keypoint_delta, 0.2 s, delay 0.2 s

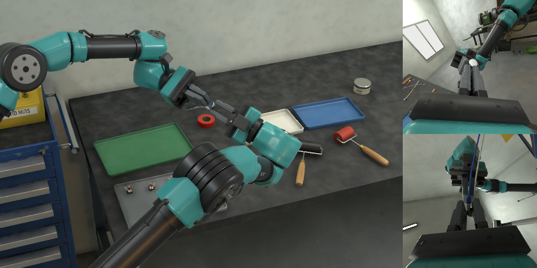R 52 932 1346, -85 -32 42, -50 72 -48, 17. L 12 916 1370, 75 2 -66, -57 51 -64, 4. Camera 1291, 1 60 80, 100 -1 0

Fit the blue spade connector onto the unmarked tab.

R495501503492515494509491511 L515494495490499492486502484
